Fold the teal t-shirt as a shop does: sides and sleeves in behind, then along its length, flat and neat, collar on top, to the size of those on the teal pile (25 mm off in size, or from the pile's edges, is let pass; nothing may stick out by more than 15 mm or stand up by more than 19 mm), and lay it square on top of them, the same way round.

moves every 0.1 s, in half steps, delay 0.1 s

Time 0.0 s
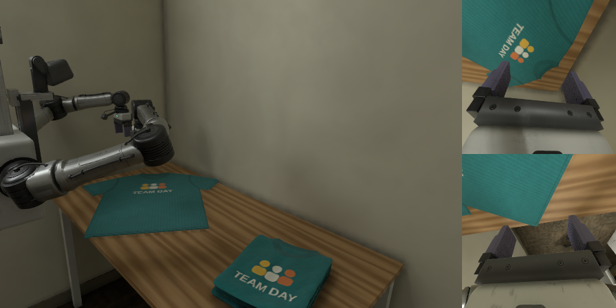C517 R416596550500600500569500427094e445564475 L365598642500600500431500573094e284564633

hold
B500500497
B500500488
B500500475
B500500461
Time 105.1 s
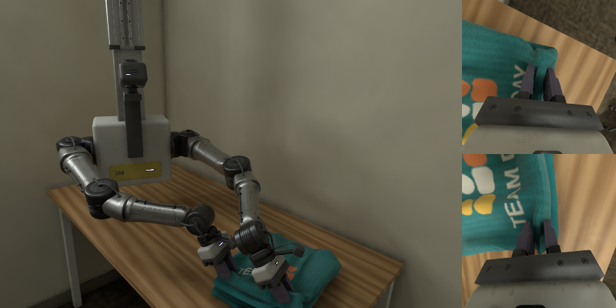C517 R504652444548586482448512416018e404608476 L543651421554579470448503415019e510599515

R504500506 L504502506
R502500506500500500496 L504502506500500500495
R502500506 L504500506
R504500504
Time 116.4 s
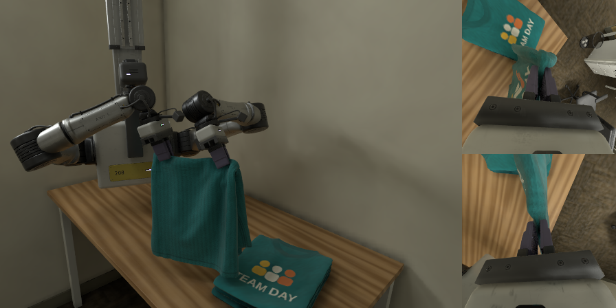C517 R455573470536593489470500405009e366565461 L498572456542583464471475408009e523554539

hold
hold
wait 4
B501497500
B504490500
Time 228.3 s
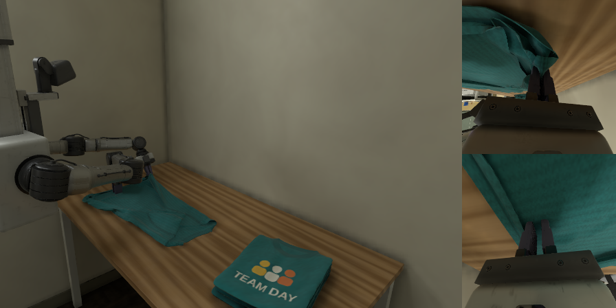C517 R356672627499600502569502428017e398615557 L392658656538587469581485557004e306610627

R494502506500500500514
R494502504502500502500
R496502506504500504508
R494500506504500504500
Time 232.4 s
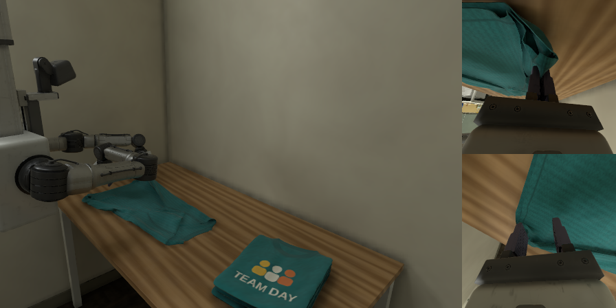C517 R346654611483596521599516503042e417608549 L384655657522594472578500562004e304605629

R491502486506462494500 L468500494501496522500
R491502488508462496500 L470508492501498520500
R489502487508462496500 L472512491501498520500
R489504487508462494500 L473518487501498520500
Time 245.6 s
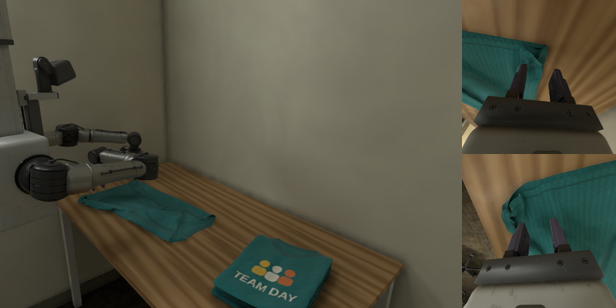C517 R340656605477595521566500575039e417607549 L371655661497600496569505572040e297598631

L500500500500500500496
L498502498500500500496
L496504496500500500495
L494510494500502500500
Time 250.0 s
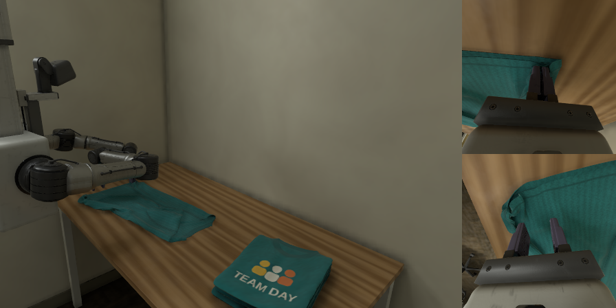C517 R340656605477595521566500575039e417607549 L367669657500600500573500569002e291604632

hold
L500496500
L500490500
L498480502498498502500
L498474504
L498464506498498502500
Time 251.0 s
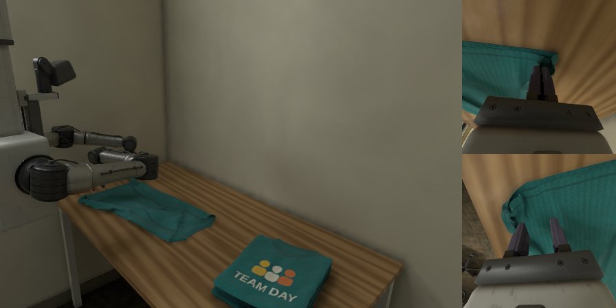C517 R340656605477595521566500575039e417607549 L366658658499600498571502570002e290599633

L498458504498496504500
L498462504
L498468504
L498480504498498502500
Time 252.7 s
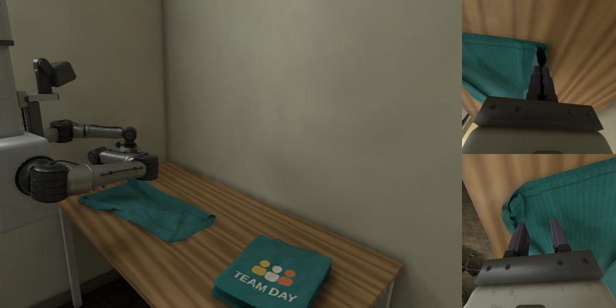C517 R340656605477595521566500575039e417608549 L364648658493600498568506573002e290594633

L479512485507496516500
L475516483509496516500
L477522483509498516500
L479526485507498514500
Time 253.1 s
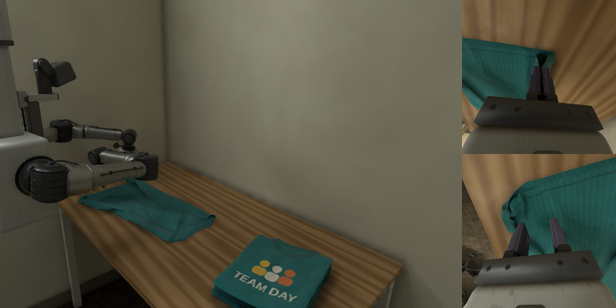C517 R340656605477595521566500575039e417608549 L360651655483599504566509575002e289593633

L483530485505498512500
L485532487503498510500e504504500
L487534489503498510500
L486536491504498508500
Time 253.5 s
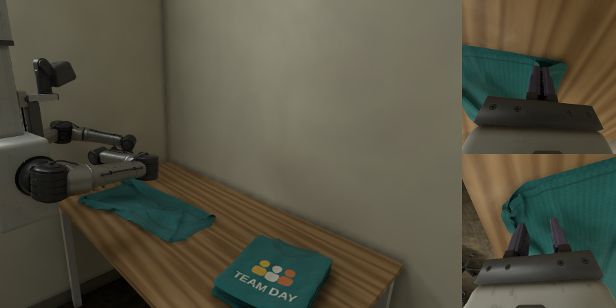C517 R340656605477595521566500575039e417607549 L356657653475596507564511576002e290595633

L488536491504500506500
L490536491
L492530494500500500500
L494524496
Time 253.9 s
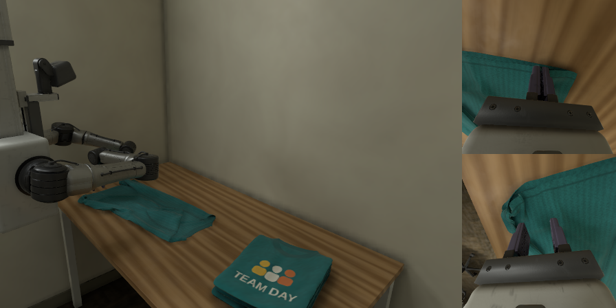C517 R340656605477595521566500575039e417608549 L354665651471595509563512576002e290598633

L496518498
L498512498
hold
L498500500500500500514
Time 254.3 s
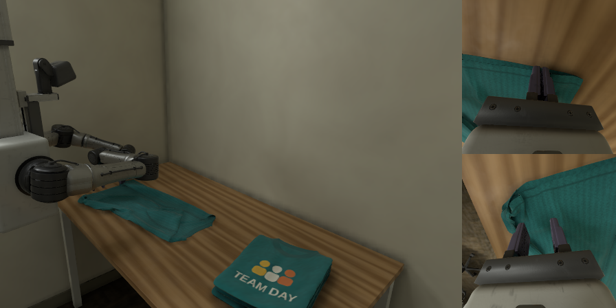C517 R340656605477595521566500575039e417608549 L353668650472595509563512576002e289600633

L496500498
L494500494500500500524
L492496492
L493492490
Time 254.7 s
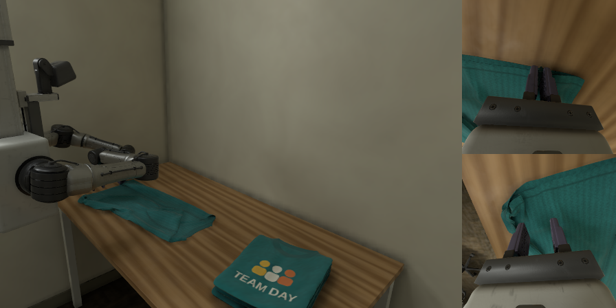C517 R340656605477595521566500575039e417608549 L352668649472595509563512576018e288600633

L494486494
L498482498
L504472502
L510462507
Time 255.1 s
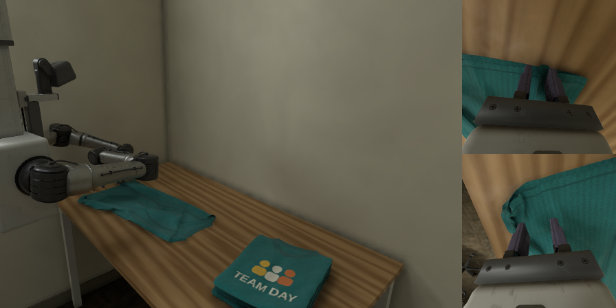C517 R340656605477595521566500575039e417608549 L351664649472595509563512576026e287598634

L521456513496500494500
L531456520493500490500
L537458524491500488500e516482497
L539462526491502486500e522484497
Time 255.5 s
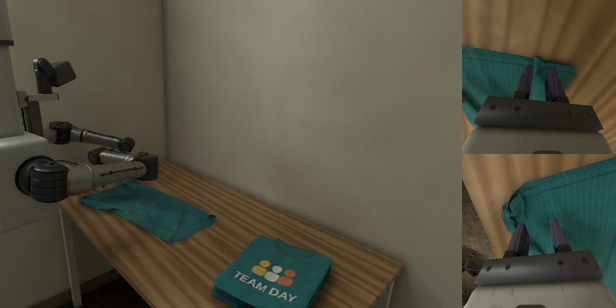C517 R340656605477595521566500575039e417607549 L356656652476597505564511576026e289594633

L539466526491502486500
L535470522493502488500
L525478515494500492500
L516486509496500496500
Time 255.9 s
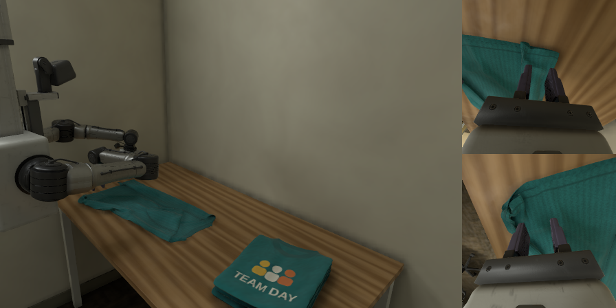C517 R340657605477595521566500575039e417607549 L364649656486599500566510575026e294593633

L506494504
hold
hold
L500500502
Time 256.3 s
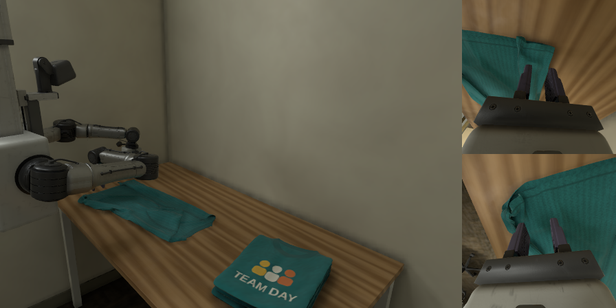C517 R340656605477595521566500575039e417607549 L365648657486599498566510574026e294593632

hold
L500500500
R500500500500500500496
R494500498
R486498493
R477498489500502500496
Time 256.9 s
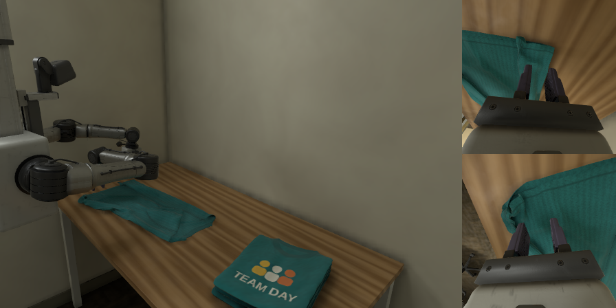C517 R339656604477595521566500575035e417607549 L365648657486599498566510574026e294593632

R469500486
R461504484
R459508482
R463514484500502502500
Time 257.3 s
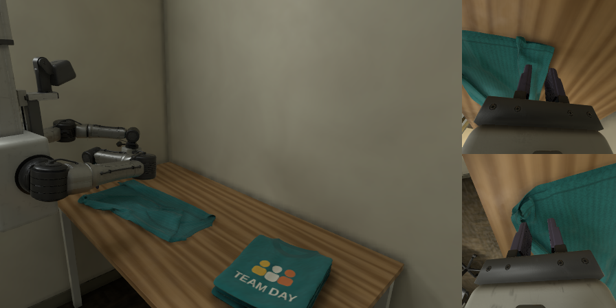C517 R332657601477595521567500574032e413608551 L365648657486599498566510574026e294593632

R467518486
R473524489500502500500
R480528493e484508507
R486532495500502500500
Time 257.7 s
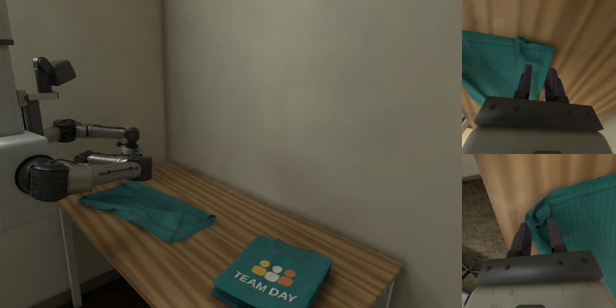C517 R325662599477595521568500573032e409611553 L365648657486599498566510574026e294593632

R492530498
R496522498
R500514498
R500506500500502500500
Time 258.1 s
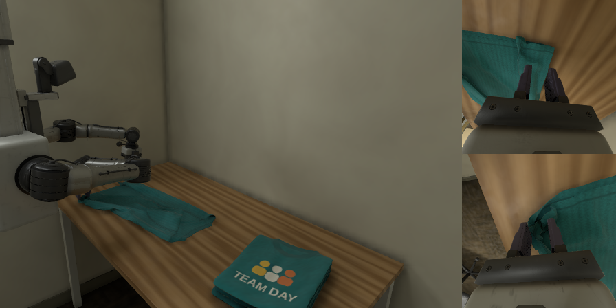C517 R324666598477595521569500573032e408613553 L365648657486599498566510574026e294593632

hold
hold
R500500500500500500496
hold
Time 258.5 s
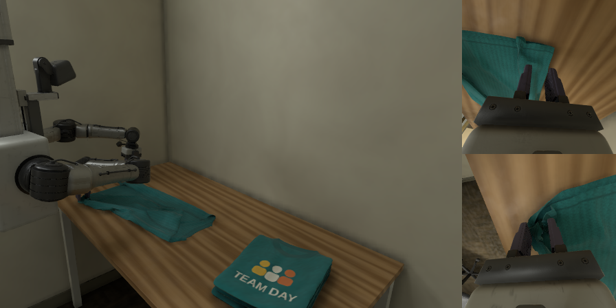C517 R324667598478595522569500572032e408614553 L365648657486599498566510574026e294593632

hold
hold
R500500500500500500496
hold
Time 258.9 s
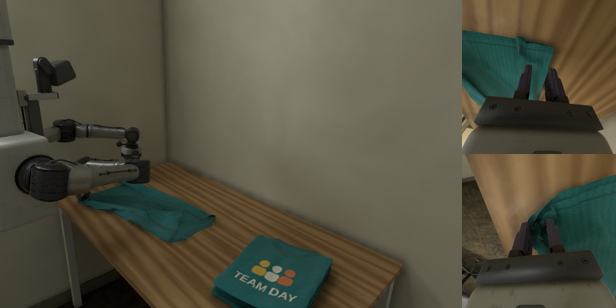C517 R324667598478595522569500572024e408614553 L365648657486599498566510574026e294593632

R500500500500500500496
hold
R500500500500500500497
hold
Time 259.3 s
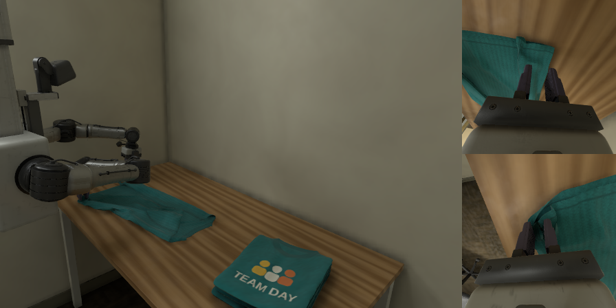C517 R324667598478595522569500572017e408614553 L365648657486599498566510574026e294593632

hold
hold
R500500500500500500496
hold
R500500500500500500497
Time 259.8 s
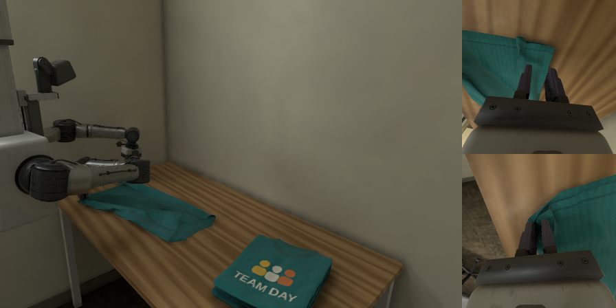C517 R324667598478595522569500572013e408614553 L365648657486599498566510574026e294593632

hold
R500500500500500500497
hold
R500500500500500500497
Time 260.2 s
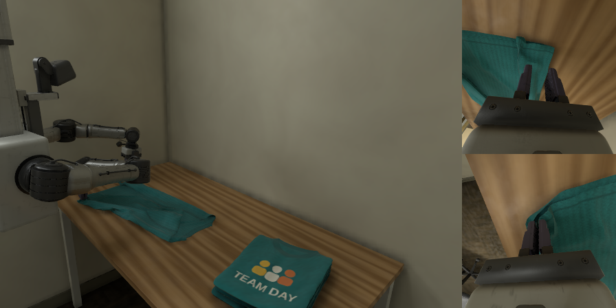C517 R324667598478595522569500572004e408614553 L365648657486599498566510574026e294593632

hold
hold
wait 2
R500500500500498500505
hold
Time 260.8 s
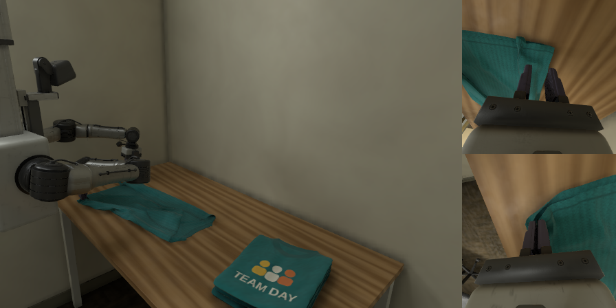C517 R324667598477595522569500572003e408614553 L365648657486599498566510574026e294593632

R500500500500500500500
hold
R500500500
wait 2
R500496502
R498490502
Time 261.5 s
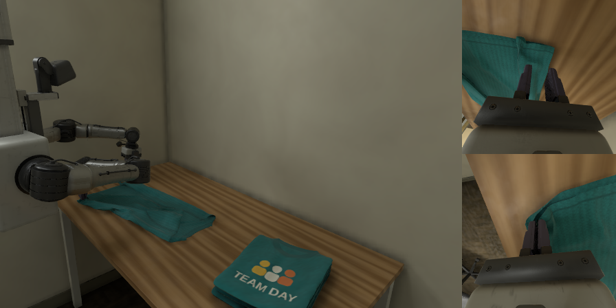C517 R324667598477595521569500572003e408614553 L365648657486599498566510574026e294593632

R498482504
R496474506502498500500
R495464512
R495458514502496500500
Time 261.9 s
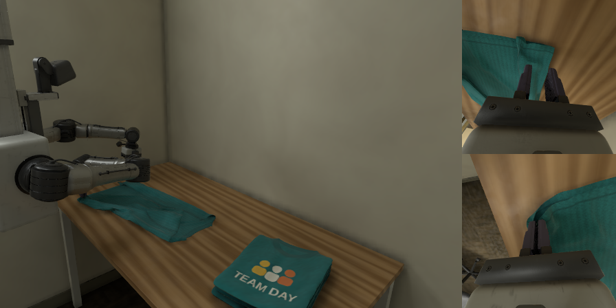C517 R323662600477595522568499573003e407611554 L365648657486599498566510574026e294593632

R497458518504496498500
R499462520
R501464522502498500500
R503466524504498500500
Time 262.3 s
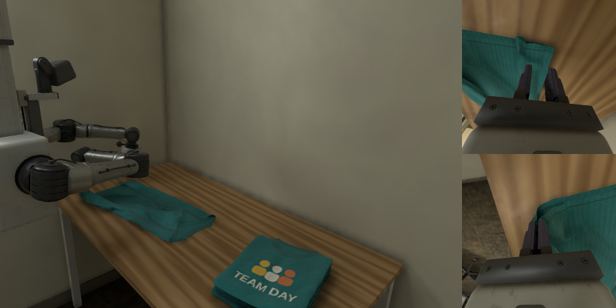C517 R323654603478595523567498574003e406606555 L365648657486599498566510574026e294593632

R507468526504498500500
R507472528504496500500
R507478526
R505484522
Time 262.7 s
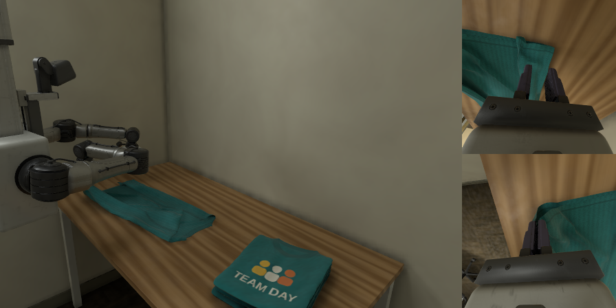C517 R324647609477594525565496576003e405603556 L365648657486599498566510574026e294593632

R503488516
R501494510502500500500
R502498504
hold
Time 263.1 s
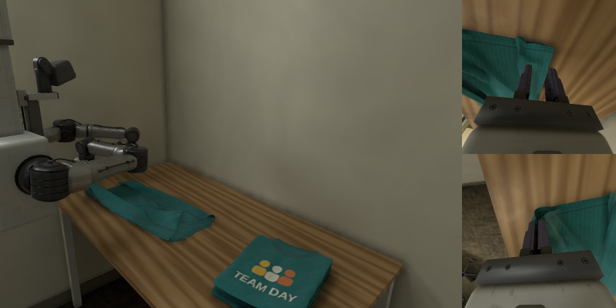C517 R325646612477594526565495576003e405602556 L365648657486599498566510574026e294593632

R500500500
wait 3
R502502502500498498500
R504502506
R507504512502500498500
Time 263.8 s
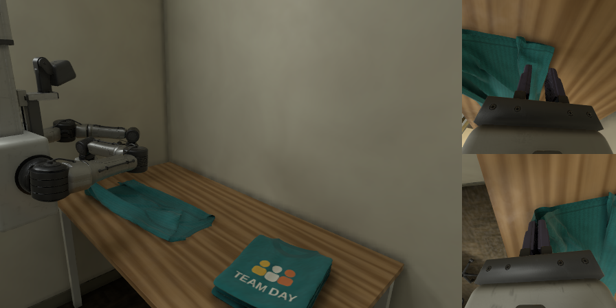C517 R325646612477594526565495576003e405602556 L365648657486599498566510574026e294593632

R511506519504500498500
R515512525504498496500
R519514529506498494500e494496504
R518516531506498494500
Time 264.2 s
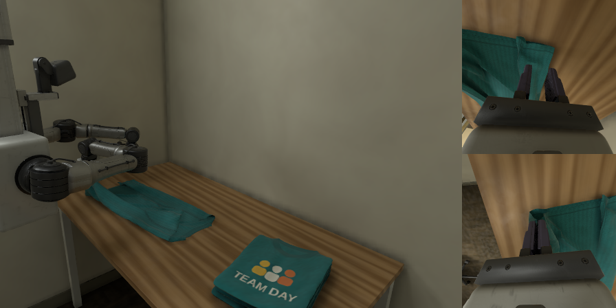C517 R328648617480594528564491576003e404602556 L365647657486599498566510574026e294592632

R518518531506498494500
R517524527506500494500
R517526525508500494500
R515530523508500496500
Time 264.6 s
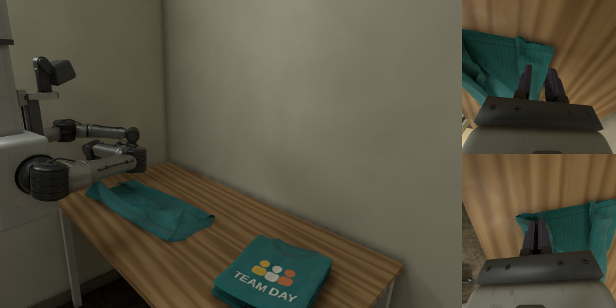C517 R332653623483593533563485576003e403604557 L365648657486599498566510574026e294592632

R515532523506500494500
R513532519506500494500
R511534517506500494500
R511536515506500496500
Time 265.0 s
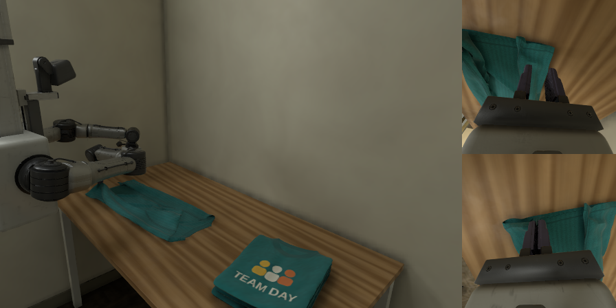C517 R335660627487592537562479575003e402607557 L365648657486599498566510574026e294592632

R509536512504500498500
R507530510502500498500
R506524508502500498500
R504516506502500498500
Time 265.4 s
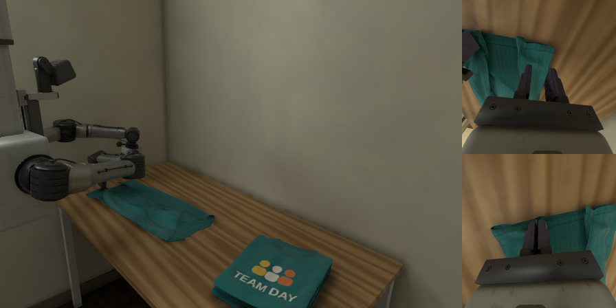C517 R336666629488591539562477575003e401611556 L365648657486599498566510574026e294592632

R502510504
R500504500
R500502500
hold
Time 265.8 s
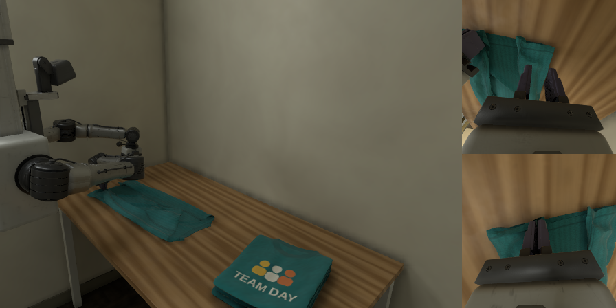C517 R337668630488591539562476575003e401612556 L365648657486599498566510574026e294592632

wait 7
R500502504
R500504508500500500513
R502504508
R506502508502500500523
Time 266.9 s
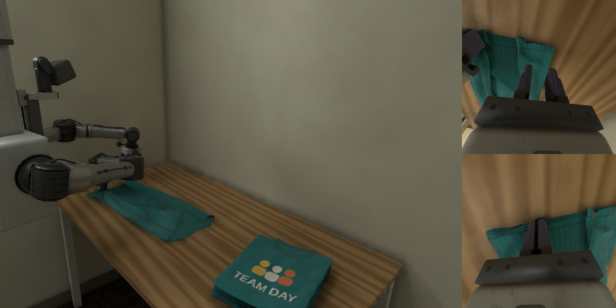C517 R337668631488591539562476575003e400612557 L365648657486599498566510574026e294592632

R507496510
R509492510e500488504
R506490506498500500500
R504486500
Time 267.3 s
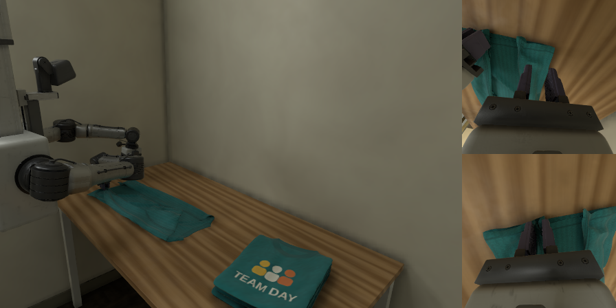C517 R338667633488591540562475575023e400610557 L365648657486599498566510574026e294593632

R502476496496500500500
R504466492494502500500
R511460485492502500500
R521458475492504500500
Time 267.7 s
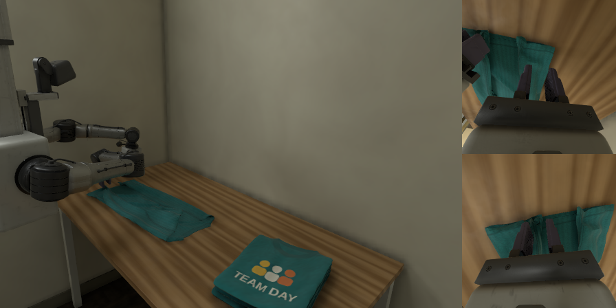C517 R340660631489593536562479575026e402607557 L365647657486599498566510574026e294593632

R536458464490508499500
R545462452490514499500
R551466445490516499500
R555470441490516497500e556470471
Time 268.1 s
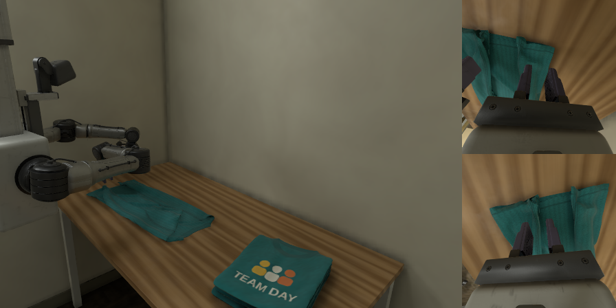C517 R348652621492595531569483571026e412601552 L365648657486599498566510574026e294593632

R557472439488516497500e558468467
R557472439488516497500
R557474437488516497500
R557470437490516497529
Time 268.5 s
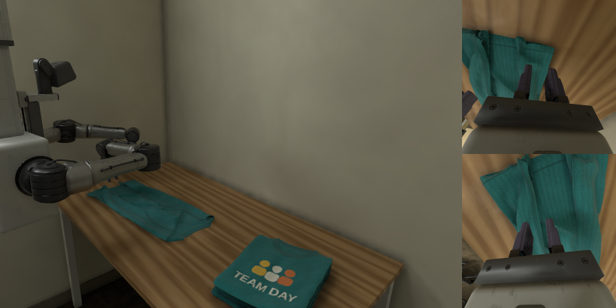C517 R360646609497597524576487563026e424596545 L365647657486599498566510574026e294593632

R559476439490516497500
R559478439490516499500
R559482437490518499500e551478449
R559488437492518500500
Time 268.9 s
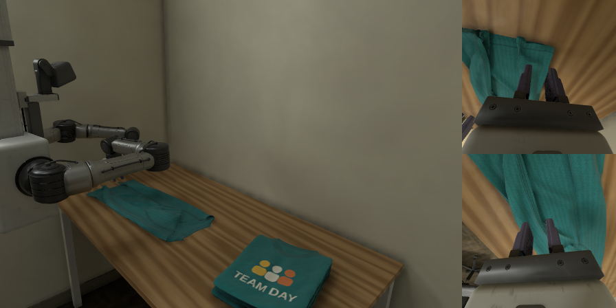C517 R371641597500598519582490556031e435592535 L365647657486599498566510574026e294593632

R561494437494520502500
R561498437496520502500
R561500437496520502500
R563500439496520502500
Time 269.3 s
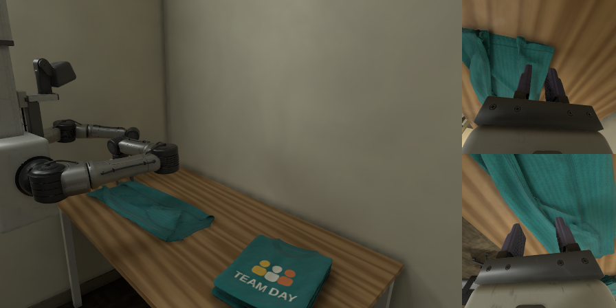C517 R385640582501599515590492542055e446591521 L365648657486599498566510574026e294593632

R563500439496520502500
R563502437496520502500e538494422
R561502437496518502500
R561500437496520502500
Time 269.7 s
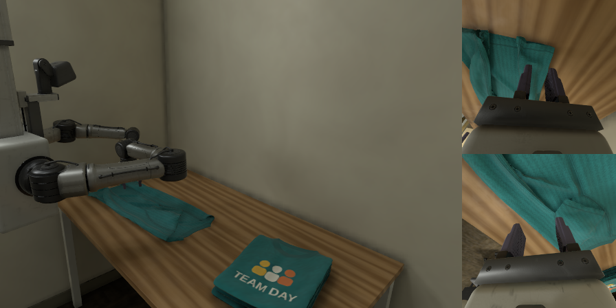C517 R397640571502599512595494531055e454590504 L365647657487599498566510574026e294592632

R561502437494520502500
R563500437494520502500
R563500437496520502500
R561500437496520502500
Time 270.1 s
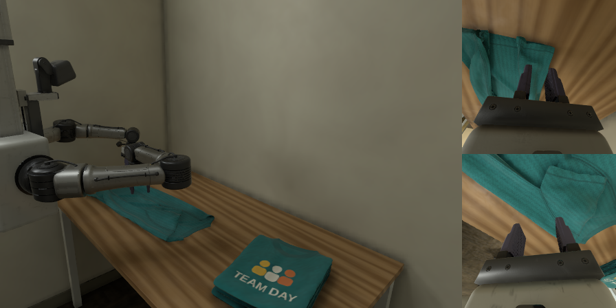C517 R412640556502600509599497515055e459591486 L365648657486599498566510574026e294593632

R561500437496520502500
R561500437496518502500e505498408
R563500437496518500500e501494408
R563500439496520500500
